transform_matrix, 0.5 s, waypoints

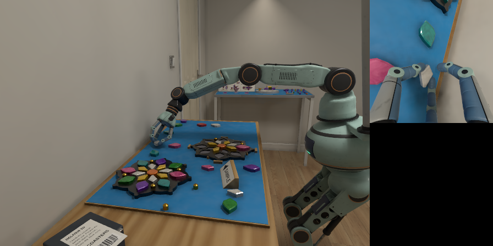R 765 187 46, 36 54 -76, 93 -16 32, 30, tips 0 -22 147, 19 11 146, -21 13 147. Base. Camera 359 1228 433, 24 -94 -26, -97 -24 -3
matrix: -0.050 0.933 0.356 0.765 0.824 -0.163 0.543 0.187 0.565 0.320 -0.760 0.046; gripper: 0.030; thumb: 0.000 -0.022 0.147; index: 0.019 0.011 0.146; middle: -0.021 0.013 0.147
base: 0.000 0.000 0.000

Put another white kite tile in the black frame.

matrix: -0.102 0.935 0.339 0.679 0.827 -0.109 0.552 0.195 0.553 0.337 -0.762 0.077; gripper: 0.028; thumb: 0.000 -0.021 0.146; middle: -0.020 0.012 0.146
